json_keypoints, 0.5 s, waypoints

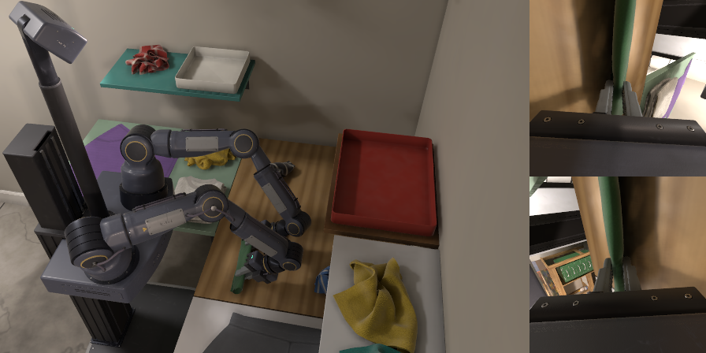R 422 -15 778, -74 4 -67, 67 -4 -74, 14. L 429 116 778, -74 4 -67, -67 4 74, 13. Base. Camera 681 -927 2154, -13 70 -70, 99 16 -2
{"right": {"points": [511.4, -20.0, 857.7, 410.7, -14.5, 790.4, 433.5, -15.8, 764.9]}, "left": {"points": [517.9, 110.9, 858.5, 417.9, 116.7, 790.4, 440.0, 115.4, 765.9]}, "base": [0.0, 0.0, 0.000]}

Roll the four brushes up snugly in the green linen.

{"right": {"points": [529.0, -21.1, 853.8, 429.4, -15.6, 785.4, 450.1, -16.8, 762.1]}, "left": {"points": [535.5, 109.9, 855.0, 436.3, 115.6, 786.0, 457.0, 114.4, 763.0]}}
